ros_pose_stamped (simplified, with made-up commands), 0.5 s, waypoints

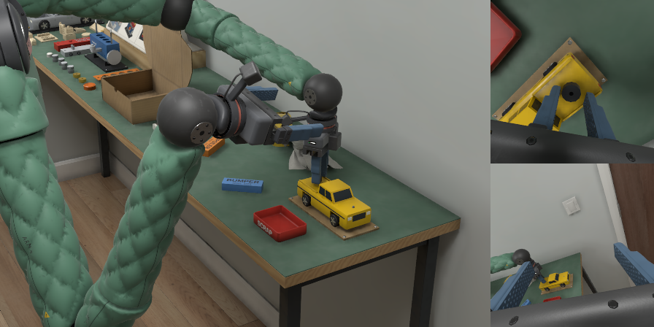R 537 -465 441, 92 33 -20, 29 -93 -21, 110. L 797 -12 74, 0 0 -100, 70 72 0, 33. Base. Camera 71 -1605 935, 29 85 -43, 95 -32 0
right_pose: {position: {x: 0.5368, y: -0.4648, z: 0.4413}, orientation: {x: -0.773, y: -0.049, z: -0.608, w: 0.174}}
right_gripper: {position: 0.1100}
left_pose: {position: {x: 0.7967, y: -0.0120, z: 0.0745}, orientation: {x: 0.376, y: 0.926, z: 0.002, w: 0.001}}
left_gripper: {position: 0.0332}
base: {forward: 0.0000, left: 0.0000, turn_left: 0.000}

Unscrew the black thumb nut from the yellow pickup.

right_pose: {position: {x: 0.5366, y: -0.4647, z: 0.4415}, orientation: {x: -0.773, y: -0.049, z: -0.608, w: 0.173}}
left_pose: {position: {x: 0.7961, y: -0.0117, z: 0.0741}, orientation: {x: 0.282, y: 0.959, z: 0.000, w: 0.001}}
left_gripper: {position: 0.0122}
base: {forward: 0.0001, left: 0.0000, turn_left: 0.000}
